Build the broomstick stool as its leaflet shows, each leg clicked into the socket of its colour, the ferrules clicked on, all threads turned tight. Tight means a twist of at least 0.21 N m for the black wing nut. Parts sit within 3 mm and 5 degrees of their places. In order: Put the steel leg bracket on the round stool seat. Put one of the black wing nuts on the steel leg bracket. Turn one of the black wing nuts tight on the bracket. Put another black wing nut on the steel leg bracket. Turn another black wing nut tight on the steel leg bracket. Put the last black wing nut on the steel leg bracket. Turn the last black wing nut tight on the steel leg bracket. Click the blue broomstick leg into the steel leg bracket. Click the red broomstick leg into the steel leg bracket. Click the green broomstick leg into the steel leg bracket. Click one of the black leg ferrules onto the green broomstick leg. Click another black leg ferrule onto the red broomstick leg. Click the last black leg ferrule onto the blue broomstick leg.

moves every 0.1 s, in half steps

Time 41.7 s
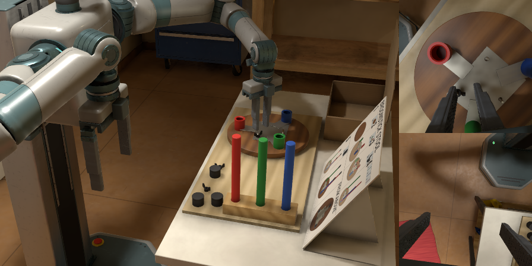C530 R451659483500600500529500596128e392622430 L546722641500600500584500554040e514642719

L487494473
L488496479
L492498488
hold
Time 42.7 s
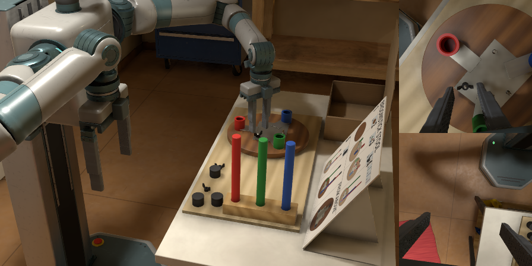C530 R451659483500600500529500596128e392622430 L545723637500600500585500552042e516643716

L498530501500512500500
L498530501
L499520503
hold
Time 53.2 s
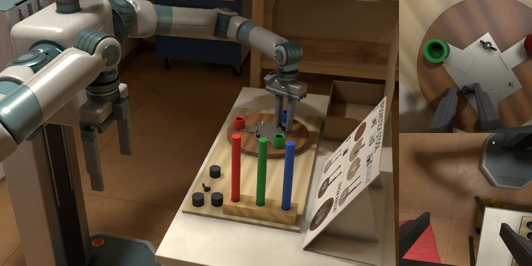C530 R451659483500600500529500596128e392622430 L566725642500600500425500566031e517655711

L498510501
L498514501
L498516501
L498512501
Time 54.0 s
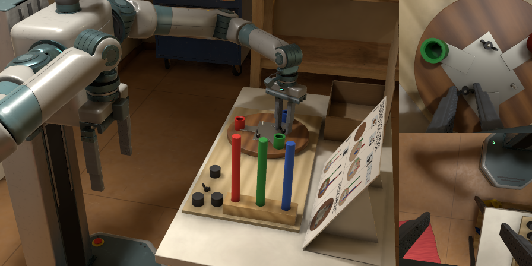C530 R451659483500600500529500596128e392622430 L566727642500600500425500566031e516656711

hold
hold
L498498501500544500500
L498498501500588500500
L498498501500620500500
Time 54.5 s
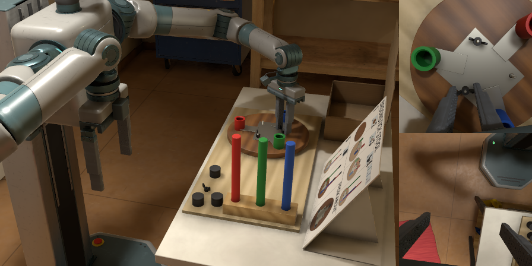C530 R451659483500600500529500596128e392622430 L566727642500600500449500586031e516655711

L498498501500626500500
L498498501500628500500e505486497
L498498501500628500500
L498498501500630500500
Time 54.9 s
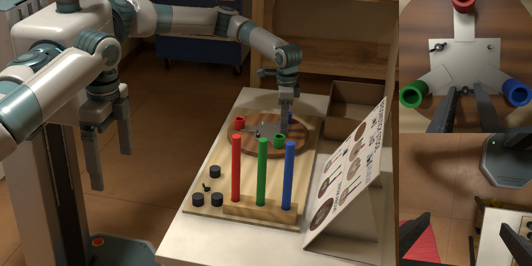C530 R451659483500600500529500596128e392622430 L566727642500600500524500597031e517653712

L499498503500622500500
L499498503500586500500
L499498503500544500510
L499498503500514500508
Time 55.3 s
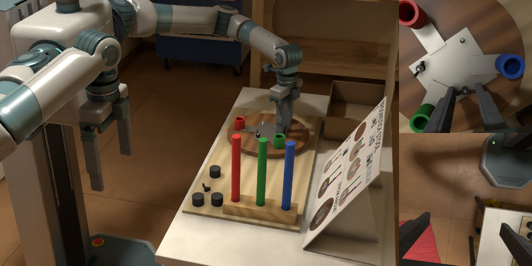C530 R451659483500600500529500596128e392622430 L566727642500600500566500575041e517652712

hold
hold
L499498498
L509494491
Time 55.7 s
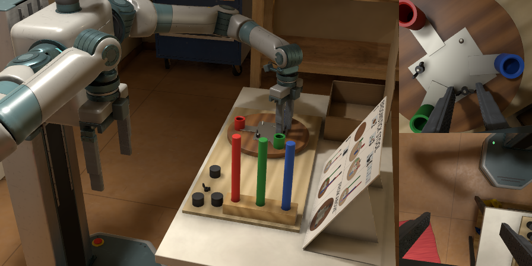C530 R451659483500600500529500596128e392622430 L566727642500600500566500575039e517652712

L518488482500502500500
L526488476
L523490475
L517494485
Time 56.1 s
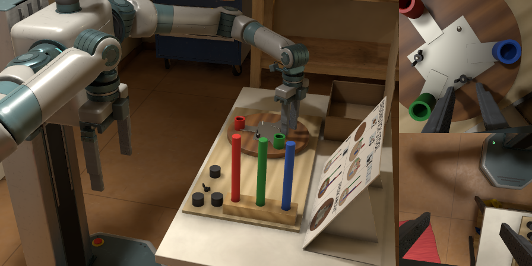C530 R451659483500600500529500596128e392622430 L571725638500600500567500574039e520652707

L507496492500500500461
hold
hold
hold
L496498500
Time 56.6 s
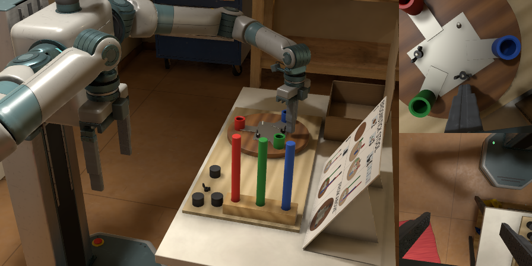C530 R451659483500600500529500596128e392622430 L571725638500600500567500574000e521652706

L478498491e501494502
L458498483
L442498495
L439498517
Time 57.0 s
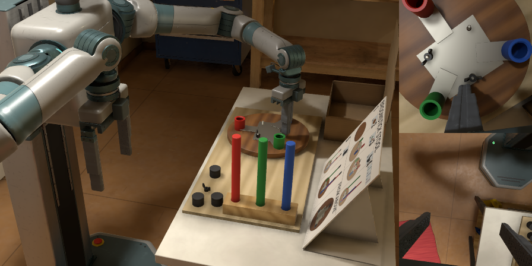C530 R451659483500600500529500596128e392622430 L566725636500600500567500574000e520652707

L451500545
L468500561
L496498564
L523500560
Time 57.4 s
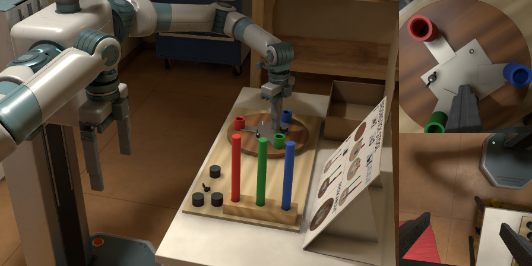C530 R451659483500600500529499596128e392622430 L560725644500600500567500574000e514651716

L549500540
L563500515
L563498482
L553498458
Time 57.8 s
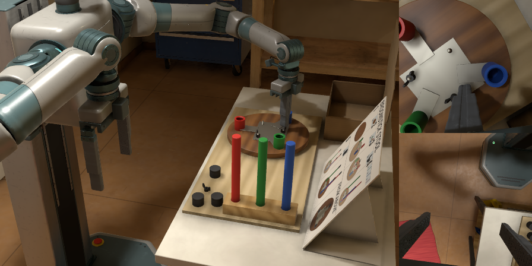C530 R451659483500600500529500596128e392622430 L569725648499600500567501574000e516651714

L529498441
L502498436e530502452
L473496442
L452496457
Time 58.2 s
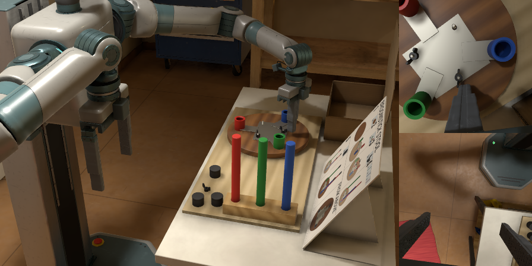C530 R451659483500600500529500596128e392622430 L572725638499600500567500574000e521651706

L437498485
L431500514
L443500542
L461500560
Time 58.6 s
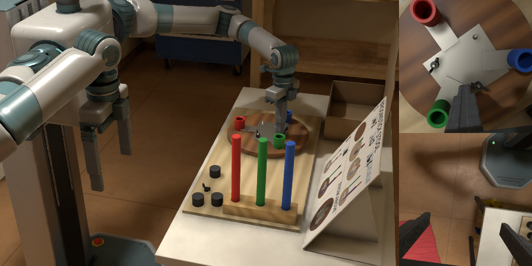C530 R451659483500600500529499596128e392622430 L561725638500600500567500574000e518652711

L493500566
L520500562
L546500544
L562498521
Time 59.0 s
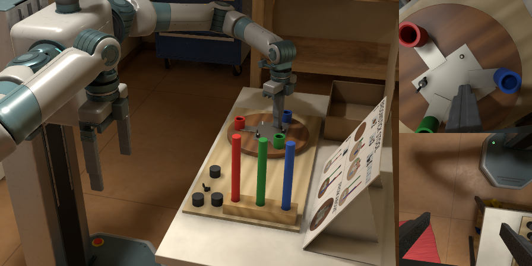C530 R451659483500600500529500596128e392622430 L563726648500600500567501574000e513651717

L564498489
L556498463
L531498446e534504447
L505498442e526502458
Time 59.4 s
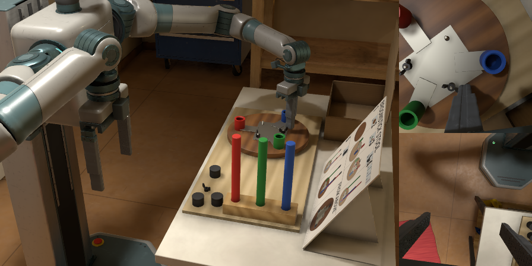C530 R451659483500600500529500596128e392622430 L573726644499600500567501574000e519651710

L492496457
L491496478
hold
hold
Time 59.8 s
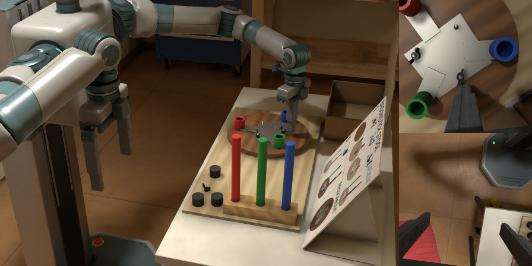C530 R451659483500600500529500596128e392622430 L572725639500600500567500574000e521651707

hold
L481500485
L462500474
L443500479
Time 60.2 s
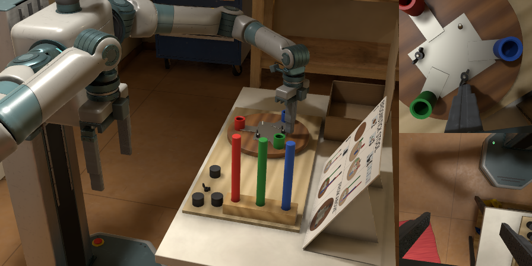C530 R451659483500600500529500596128e392622430 L570726637500600500567500574000e521652706

L436498505
L443498537
L457498557
L488498566
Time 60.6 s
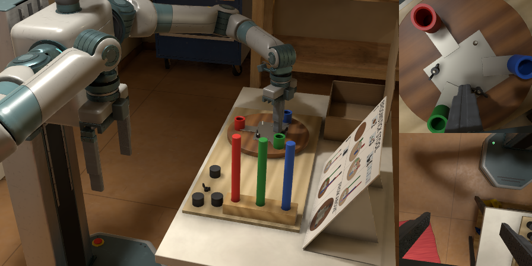C530 R451659483500600500529499596128e392622430 L560725640500600500567500574000e516652713

L516500564
L543500546
L557500525
L564498493e527496464
